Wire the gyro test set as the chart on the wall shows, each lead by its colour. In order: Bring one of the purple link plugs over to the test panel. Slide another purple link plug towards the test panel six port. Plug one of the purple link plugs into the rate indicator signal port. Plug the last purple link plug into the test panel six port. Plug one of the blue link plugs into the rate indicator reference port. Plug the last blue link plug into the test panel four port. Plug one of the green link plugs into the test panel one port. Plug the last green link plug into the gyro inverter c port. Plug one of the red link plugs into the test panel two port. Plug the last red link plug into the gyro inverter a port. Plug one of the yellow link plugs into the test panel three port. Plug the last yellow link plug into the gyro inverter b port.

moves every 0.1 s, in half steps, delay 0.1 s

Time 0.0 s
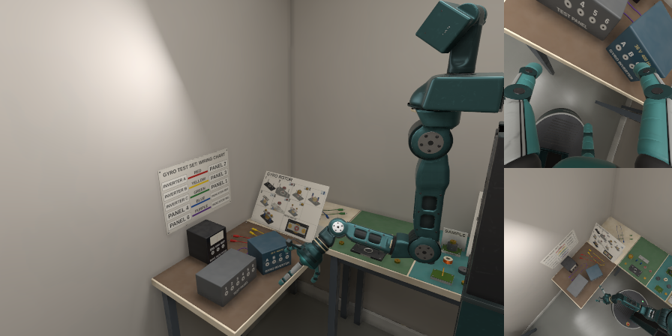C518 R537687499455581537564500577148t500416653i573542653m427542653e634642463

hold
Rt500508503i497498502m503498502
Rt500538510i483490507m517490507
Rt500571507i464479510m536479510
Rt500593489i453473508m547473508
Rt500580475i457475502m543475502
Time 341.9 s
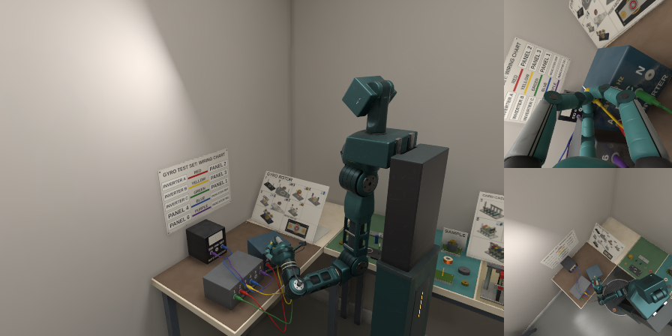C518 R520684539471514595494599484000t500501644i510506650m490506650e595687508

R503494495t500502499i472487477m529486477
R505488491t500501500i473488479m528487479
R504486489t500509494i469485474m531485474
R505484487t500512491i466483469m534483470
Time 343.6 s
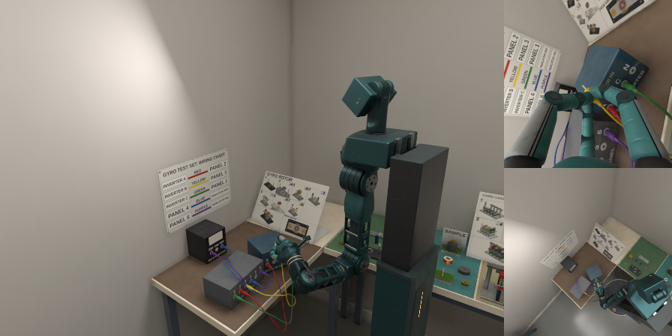C518 R525682529471542586515591461000t500501643i510506650m490506650e597687510

R503532495459490466500i465483467m535483468
R498542504461490467500i465483467m535483468
R495548509464490471500i465483467m535483468
R497550510477494483500i465483467m535483468
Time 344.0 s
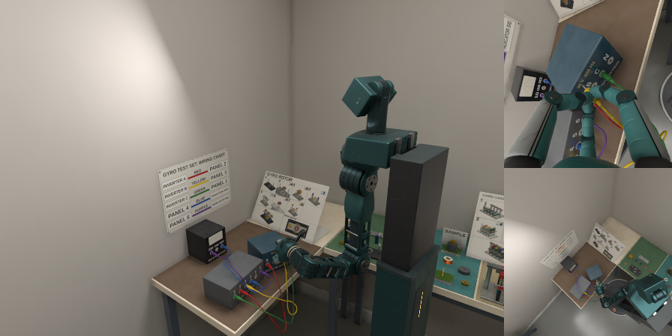C518 R525691529477567571535573442000t500501643i510506650m490506650e598687510

R496548507i465483467m535483468
R497542505498500499500i465483467m535483468
R498532504i465483467m535483468
R499518502i465483467m535483468
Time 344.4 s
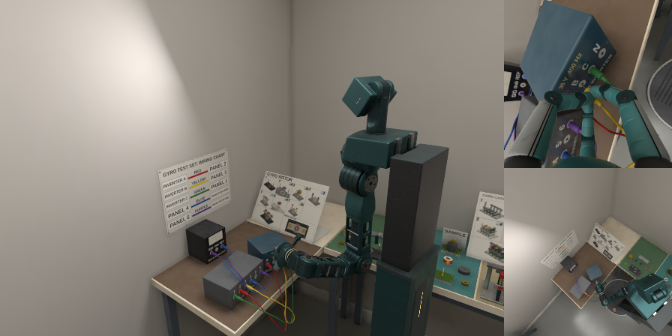C518 R524700530479570568538570439000t500501643i510506650m490506650e600687511

Rt500510492i465483467m535483468
Ri465483467m535483468
R500500500i465483467m535483468
Ri465483467m535483468
Ri465483467m535484468
Ri465483467m535484468
Ri465483467m535484468
R500500500500498500500i465483467m535484468
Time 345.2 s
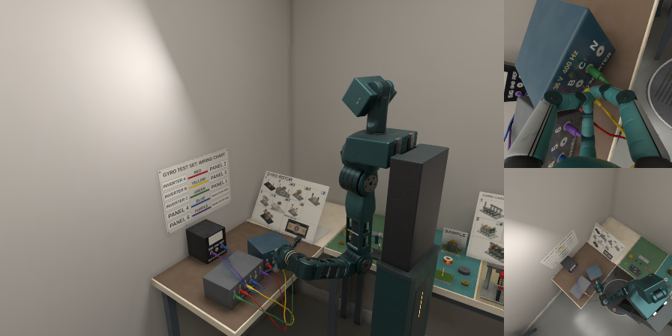C518 R524701530478570568538570439000t500501643i510506650m490506650e600687511

R499500502498496499500i465483467m535484468
R498500504495494497500i465483467m535484468
R497498505493494496500i465483467m535484468
R497500505494492499500t500513491i466480469m534480469
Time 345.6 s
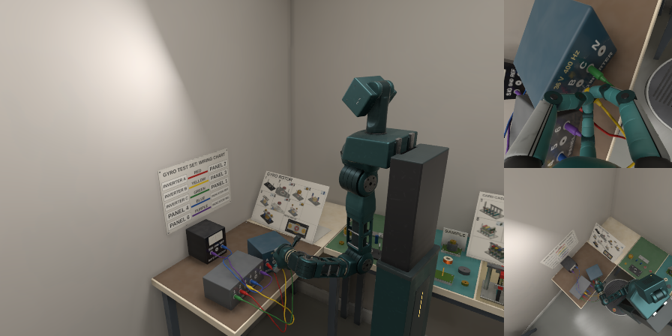C518 R524701531477573565541567439000t500501643i510506650m490506650e601687512

R497500505
R497500505498498499500
R497500505
R496500507
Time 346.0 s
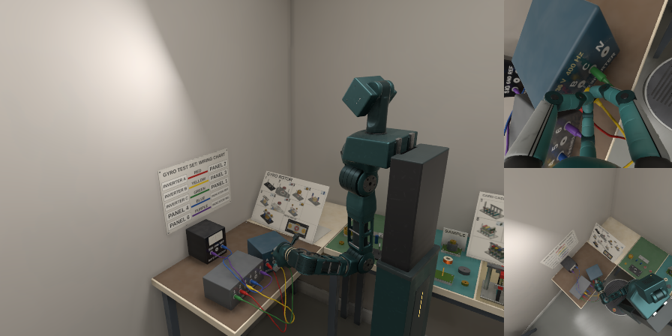C518 R523701532476574563543566438000t500501643i510506650m490506650e602687512

R496500507t500514490i465480467m535480468
R495500509
R495502509
hold
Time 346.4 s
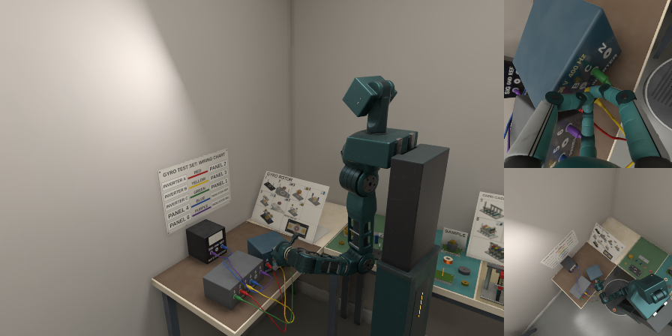C518 R523701533476574563543566438000t500502643i510506650m490506650e602687512

hold
hold
hold
hold
R496502507
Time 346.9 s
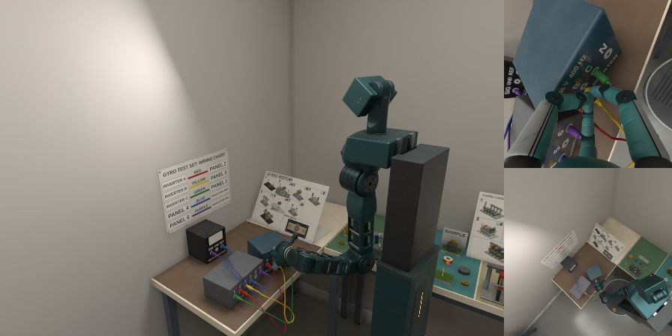C518 R522701533476574563543566438000t500502644i510506650m490506651e602687512

R493502512
R493502512498500504500
R493502512496500507500
R495502513495500509500
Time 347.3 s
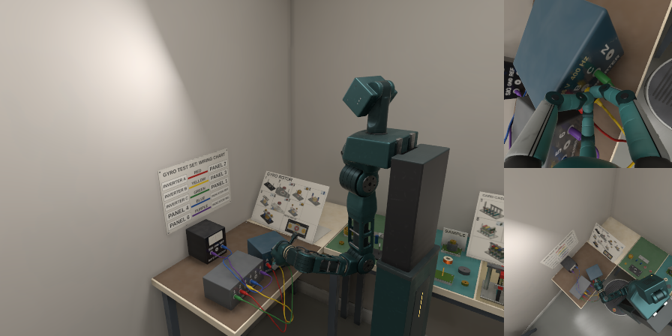C518 R522701534474575561541566437000t500502643i510506650m490506651e603687511

R494502515496500511500
R494502515495500513500
R496504516495500513500
R495504513493500512500
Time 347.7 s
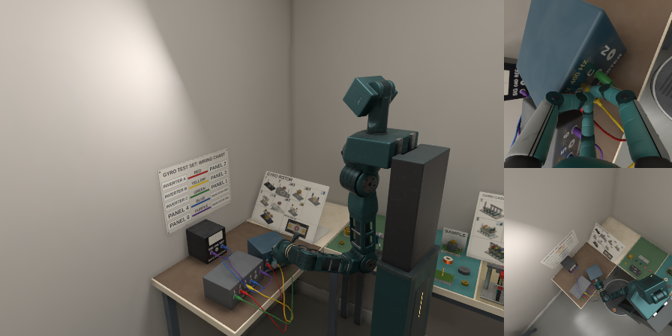C518 R522701535467575558536566434000t500502643i510506651m490506651e606686512

R496504511494500511500
R496504511
hold
hold
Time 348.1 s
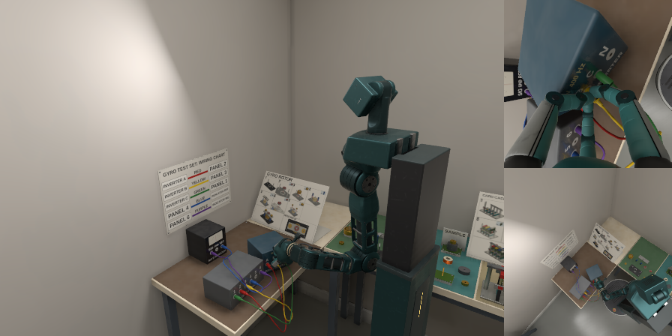C518 R522701535465575556533566432000t500502643i510506651m490506651e607686513

R498502504
R501500498
R502498496501500503500t500506496i472484478m528484478
Rt500493504i489494493m511494493
Rt500483508i502501501m498501501
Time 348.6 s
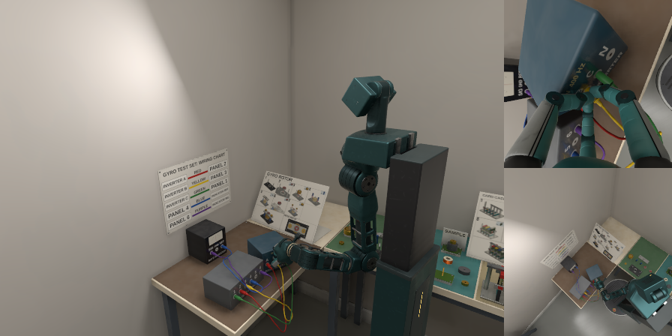C518 R522701535465575557533566433000t500502644i510506651m490506651e607686513

Rt500483508i504503502m495503502
Rt500487506i505503502m495503502
Rt500491503i505503501m495503501
R500496500t500490504i504502501m498501501
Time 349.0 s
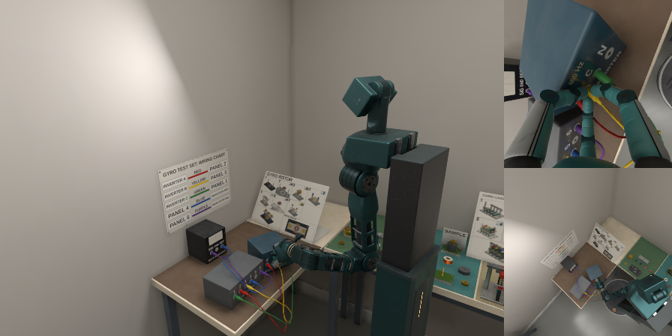C518 R522700534465574557533567433011t500490650i513508652m486508652e608686513

R502492496t500489504i504502501
R503486495t500488504i503502501m501500500
R505480491t500487503m499500499
R507472488t500488503i500500499
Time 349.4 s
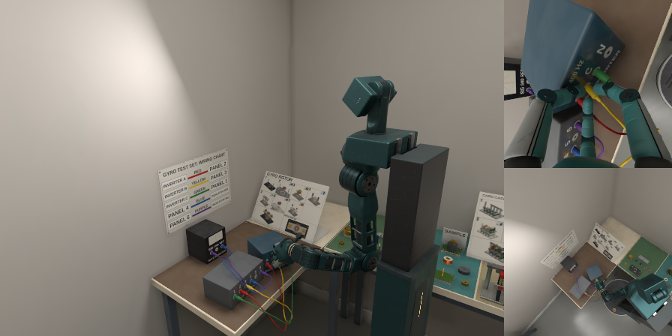C518 R523698533465575556533566433020t500482652i517510653m485509653e607686514

R509464484t500489502i501500499m498501499
R508458486t500492501i501501499m497502500
R503452486t500500499i502501500
R489442483504504500500t500505499
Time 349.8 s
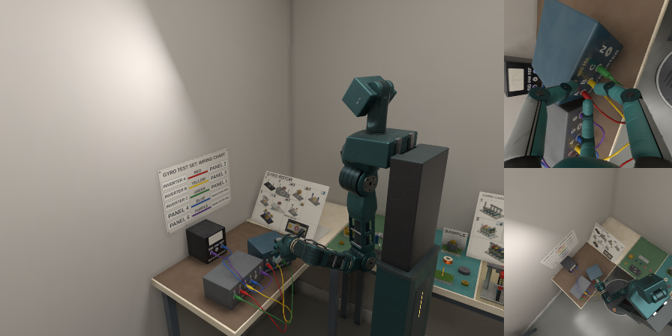C518 R524691530464574556533567433029t500471654i518510652m482510652e603687513

R475436479509510500500t500507499
R455442478512514500500
R439450478513516501500
R431458480515518501500
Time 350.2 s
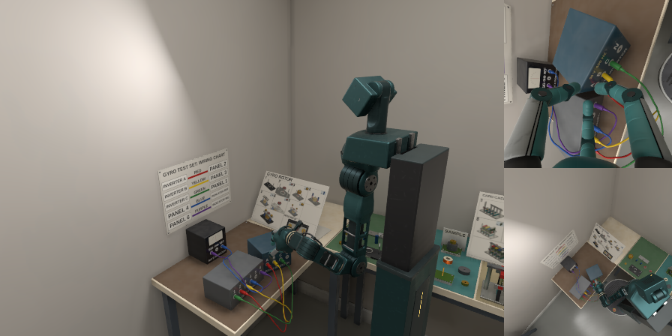C518 R518678526469571564528571435026t500478653i518511652m481511652e586686503

R430462482514518503500
R436468483512514502500
R442472484511510501500
R454478488506508501500
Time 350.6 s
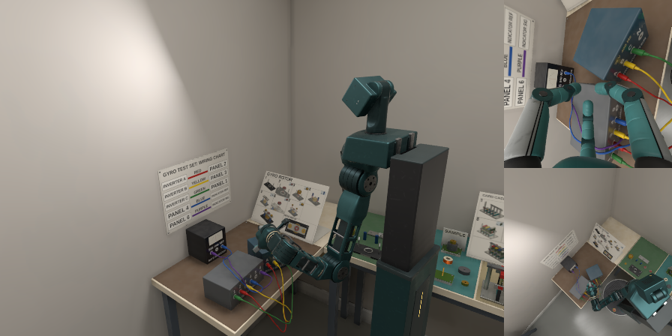C518 R504670522477563574519577440026t500479653i518511652m481511652e569682494

R465484492504504502500
R481492497
hold
hold
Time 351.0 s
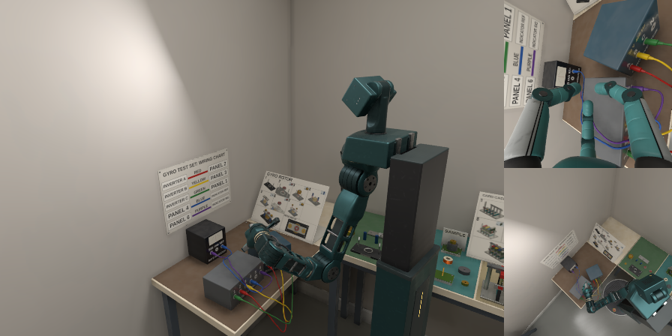C518 R498667521478561576517579441026t500479653i518511652m481511652e564680492

hold
R500500500
hold
hold
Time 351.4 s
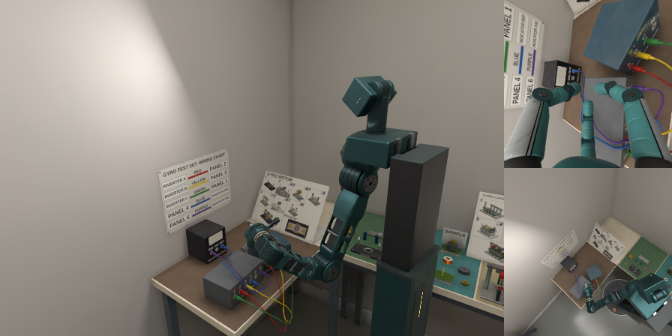C518 R498667521478561576517579441026t500479653i518511652m481511652e564680492

hold
hold
hold
hold
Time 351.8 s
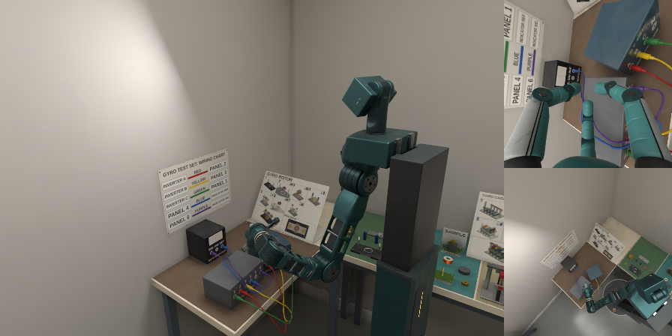C518 R498667521478561576517579441026t500479653i518511652m481511652e564680492

hold
hold
hold
hold
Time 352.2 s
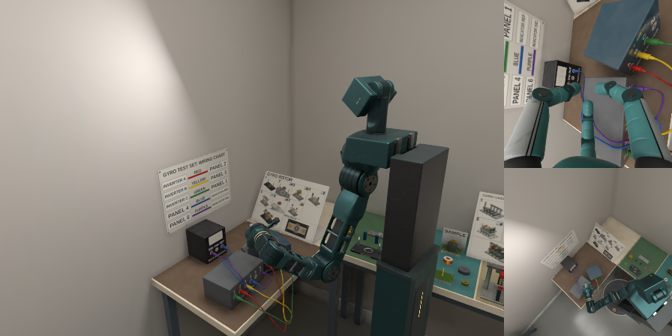C518 R498667521478561576517579441026t500479653i518511652m481511652e564680492

done
